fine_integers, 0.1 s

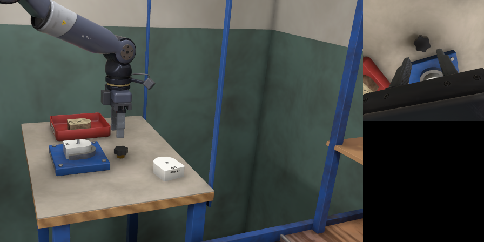R 572 79 884, 0 -1 -100, -20 -98 1, 52. Camera 106 -911 1296, 53 78 -33, 84 -55 7
57159,7860,88437,31183,-3144,-50,5173

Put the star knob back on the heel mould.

58228,7655,86604,31216,-3253,61,5173
